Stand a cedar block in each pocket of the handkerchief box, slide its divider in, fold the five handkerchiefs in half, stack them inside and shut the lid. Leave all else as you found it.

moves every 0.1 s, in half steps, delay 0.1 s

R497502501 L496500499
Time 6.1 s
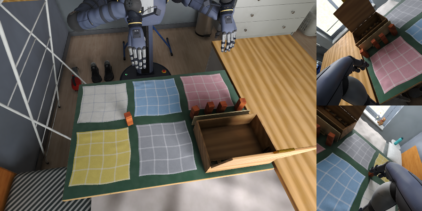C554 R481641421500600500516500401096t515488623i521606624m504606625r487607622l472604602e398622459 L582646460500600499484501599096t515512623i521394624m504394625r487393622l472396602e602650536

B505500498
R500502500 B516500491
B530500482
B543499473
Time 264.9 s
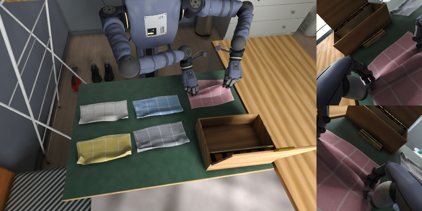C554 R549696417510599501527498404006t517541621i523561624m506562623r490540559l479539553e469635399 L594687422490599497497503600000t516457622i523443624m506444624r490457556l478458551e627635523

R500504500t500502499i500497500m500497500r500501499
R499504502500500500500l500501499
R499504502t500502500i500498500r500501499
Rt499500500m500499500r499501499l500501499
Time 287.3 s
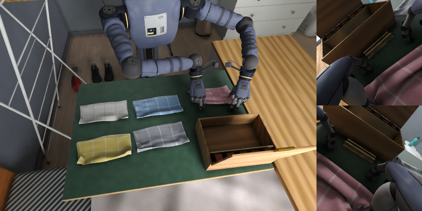C554 R558695398513599497510496401073t515502624i524590625m507590625r490540567l479539559e472638401 L600695398488599498515504599076t515499624i524408625m506408625r490460566l479460559e625646501

R502500507i500501500 L501502509
R502500505t500499500
R501500503
Rt500501500
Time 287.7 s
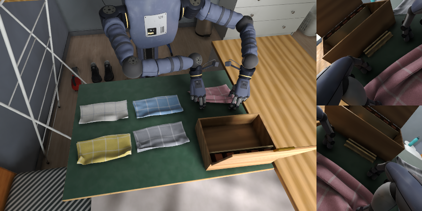C554 R558695399513599497510496401077t515499624i524591625m507591625r490540567l479539559e473638401 L600695399488599498514504599076t515499624i524408625m506408625r490460566l479460559e625645502

hold
Rt500502500 Lt500502501
hold
R500492500t500502500 L500494500
R500484500t500502501 L500486500
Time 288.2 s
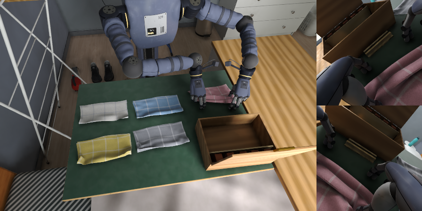C554 R558695400513599497510496401075t515501624i524591625m507591625r490540567l479539559e473638401 L600695399488599498514504599076t515499625i524408625m506408625r490460566l479461559e625645502

R500478500t500501500 L500478500t500500499
R498476499t500504500i500496500m500497500 L501474498t500500499i500501500m500502500
R498476489i500495500m500495500 L498476489500502500500t500498499
R495478477t499505500i500495500 L493478476500506500500t500499500
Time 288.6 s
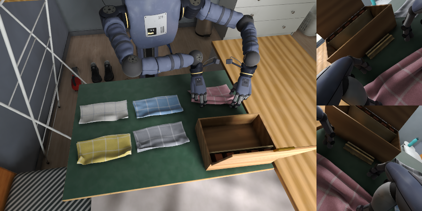C554 R558690399513599497510496401071t516504624i524589625m507590625r490540567l479539559e473636401 L600690399488599498514504599077t515500624i524409625m506409625r490460566l479461559e626644503

R494482470i500498500m500498500r500500499 L492482469500508500500t500491501i499505500m500504500r500500499l500500499
R494486468t500510500i500495500m500496500r500500498l500500499 L492486468500508500500t500497500i500501500m500500501r499500500l500500501
R497492480t500502500i500498500m500498500r500500499l499500500 L495490479t500499500m500499500
R498496493t500499500i500499500m500499500 L498496493m500498500
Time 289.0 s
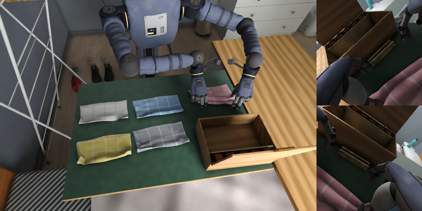C554 R557687393513599497510496401059t515511624i524584625m507585625r490540565l479539559e470633399 L599687393487599498519504598069t515495625i524411625m506411626r490460566l479461559e624645496

Ri500502500r500500501l500500501 L500500500
Rt500498500
R498502499t500502500i500498500m500497500 Lt500497500i500503500m500503500
R499508496t500505500i500497500 L499508497t500496500i500502500m500502500l500500499
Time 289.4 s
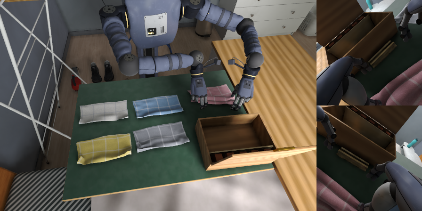C554 R557686393513599497510496401062t515508624i524585625m507585625r490540566l479539560e470633399 L599687393487599498519504598072t515496624i524410625m506410625r490460566l479460560e624645495

R499516491t500502500 L499516496t500498500i500502500m500502500l500501500
R500522489500502500500t500506500i500497500m500497500r500500499l500500499 L502522494t500495500i500503500m500503500
R500524489t500499500i500499500m499500500r499500500l501500500 L502524494t501488500i499507500m500507500r501500497l500500498
R501524496500502500500t500499500i500501500m500501500r499500500 L501522498t500498500i500501500m500501500r501500500l501500500
